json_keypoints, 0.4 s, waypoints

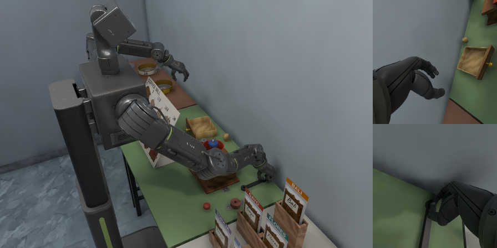R 607 -181 9, -13 5 -99, 93 -33 -14, 0, tips 15 29 90, 16 46 91, 6 38 53, -9 36 47, -18 35 43. L 473 419 290, 16 25 -96, -84 54 0, 35, tips 13 -15 104, 20 -63 105, 6 -63 105, -8 -34 56, -18 -33 50. Base. Camera -107 -988 1058, 32 75 -57, 91 -42 -5
{"right": {"points": [622.0, -186.5, 128.0, 597.1, -177.3, 10.5, 615.9, -183.9, 7.8], "thumb": [15.2, 29.2, 90.3], "index": [15.7, 45.7, 91.4], "middle": [5.6, 38.0, 52.6], "ring": [-8.6, 35.9, 47.1], "little": [-18.3, 35.1, 42.6]}, "left": {"points": [453.9, 389.1, 404.7, 449.6, 434.1, 290.1, 496.0, 404.5, 290.0], "thumb": [12.9, -15.4, 104.4], "index": [20.1, -63.0, 105.3], "middle": [5.6, -63.1, 105.3], "ring": [-8.4, -34.1, 55.6], "little": [-17.6, -32.9, 49.5]}, "base": [0.0, 0.0, 0.000]}

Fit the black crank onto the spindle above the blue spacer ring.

{"right": {"points": [612.1, -218.7, 128.3, 591.9, -201.6, 10.9, 607.3, -214.1, 8.1], "thumb": [17.0, 38.9, 85.8], "index": [17.7, 37.3, 86.0], "middle": [5.6, 38.0, 52.5], "ring": [-8.8, 35.3, 47.0], "little": [-18.0, 35.1, 42.5]}, "left": {"points": [453.9, 389.1, 404.7, 449.6, 434.0, 290.2, 496.1, 404.5, 290.0], "thumb": [12.8, -15.3, 104.4], "index": [20.2, -62.9, 105.4], "little": [-18.2, -32.9, 49.0]}, "base": [-0.1, 0.1, 0.000]}
